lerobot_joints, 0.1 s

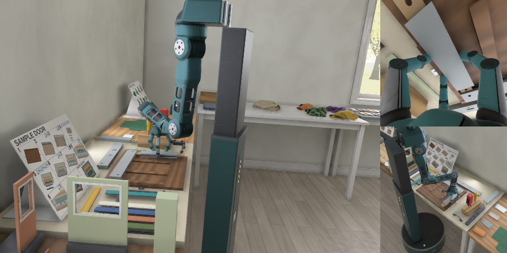R joints 29 -2 107 -45 -112 -90, 272 -197 839, -4 -3 -100, 70 71 -5, 60, tips 0 -36 151, 38 22 152, -30 17 151. Torso joints 738. Base. Camera -344 1295 1379, 29 -93 -24, -95 -31 7
{"j1.pos": 29.3, "j2.pos": -1.7, "j3.pos": 107.2, "j4.pos": -44.7, "j5.pos": -111.9, "j6.pos": -89.7, "grip.pos": 40, "thumb_x.pos": 0.0, "thumb_y.pos": -36.0, "thumb_z.pos": 151.2, "index_x.pos": 38.5, "index_y.pos": 22.2, "index_z.pos": 152.3, "middle_x.pos": -29.6, "middle_y.pos": 17.1, "middle_z.pos": 151.5, "t1.pos": 737.9, "forward.pos": 0.0, "left.pos": 0.0, "turn_left.pos": 0.0}

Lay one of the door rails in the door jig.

{"j1.pos": 27.8, "j2.pos": -0.3, "j3.pos": 105.6, "j4.pos": -44.6, "j5.pos": -112.8, "j6.pos": -88.5, "grip.pos": 31, "thumb_x.pos": 0.0, "thumb_y.pos": -31.7, "thumb_z.pos": 149.9, "index_x.pos": 25.2, "index_y.pos": 15.0, "index_z.pos": 149.4, "middle_x.pos": -23.1, "middle_y.pos": 13.1, "middle_z.pos": 149.5, "t1.pos": 737.9, "forward.pos": -0.1, "left.pos": 0.0, "turn_left.pos": 0.0}
